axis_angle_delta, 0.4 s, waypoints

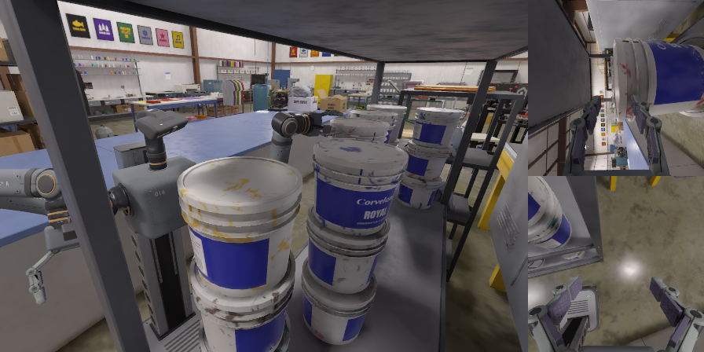R 385 -333 1134, 43 -16 -89, -11 -99 12, 106. L 500 472 1399, 25 96 -7, -2 -7 -100, 51. Camera 922 -334 1557, -64 66 -39, 72 70 1

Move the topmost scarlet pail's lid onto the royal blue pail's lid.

right position: 0.1 0.1 0.0; rotation: -0.98 -0.19 0.03 0.1
left position: 0.1 0.4 0.0; rotation: 0.56 0.24 0.79 0.1; gripper: 5.1
